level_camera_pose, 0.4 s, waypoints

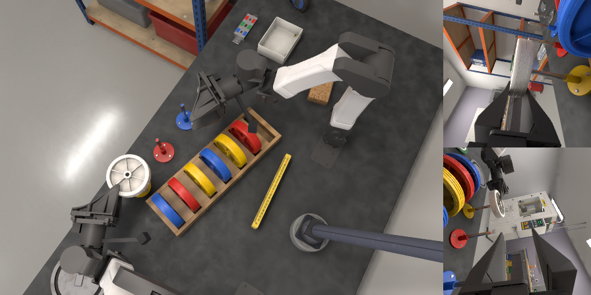R -71 771 326, -87 -1 -48, 0 -100 1, 52. L -268 846 172, 7 -1 100, -1 100 1, 24. Camera 1779, -1 95 32, 100 1 0
R482693332413499452500400501052 L433711293507499600499600501024

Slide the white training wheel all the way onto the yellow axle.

L433715293507499600499600501014
